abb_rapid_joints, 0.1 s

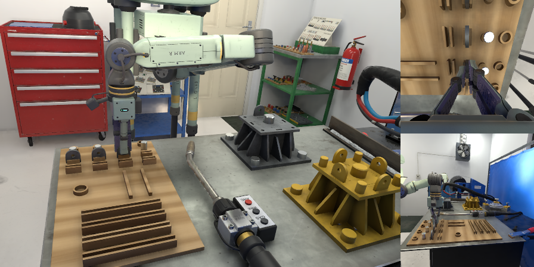R joints -30 108 83 127 71 85 -6, 527 -219 57, 0 0 -100, -100 1 0, 5. Torso joints 591. Base. Camera 1265 -314 432, -84 36 -40, 36 93 8
MoveAbsJ [-30.4,107.9,82.9,127.1,71.5,84.6,-6.5], vmax, fine, tool0;
g_MoveTo 5.5;
Set_torso [591.1];
Set_base [0.0,0.0,0.0];

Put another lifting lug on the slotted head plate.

MoveAbsJ [-30.5,108.2,82.2,126.9,70.8,85.0,-6.4], vmax, fine, tool0;
g_MoveTo 0.0;
Set_base [0.1,0.0,0.0];
